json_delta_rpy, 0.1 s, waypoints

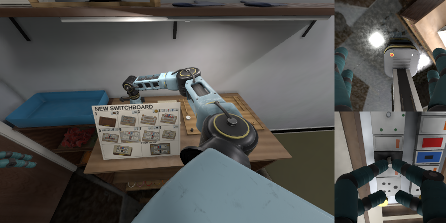R 557 -378 87, 5 -5 -100, 63 -77 7, 3, tips 18 -10 129, 19 9 130, -19 14 109, -19 -13 109. L 522 142 271, 0 0 -100, 0 -100 0, 112, tips 19 66 131, 19 -66 131, -19 -66 131, -19 66 131. Base. Head -54 46. Camera 102 -67 624, 40 -57 -72, -81 -58 0

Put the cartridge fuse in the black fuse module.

{"right": {"position": {"x": 0.1, "y": -0.1, "z": -9.9}, "rotation": {"roll": 0.1, "pitch": 0.5, "yaw": 0.4}, "grip": 0.00, "thumb": {"thumb_x": 0.0, "thumb_y": 2.3, "thumb_z": -0.9}, "index": {"index_x": 0.0, "index_y": -4.4, "index_z": -1.6}, "middle": {"middle_x": 0.0, "middle_y": -0.5, "middle_z": 0.2}, "ring": {"ring_x": 0.0, "ring_y": -0.8, "ring_z": 0.2}}, "left": {"position": {"x": -0.1, "y": -0.3, "z": 0.1}, "rotation": {"roll": -0.1, "pitch": -0.1, "yaw": 0.0}}, "base": {"forward": 0.0, "left": 0.1, "turn_left": 0.0}, "head": {"pan": 0.2, "tilt": 0.0}}
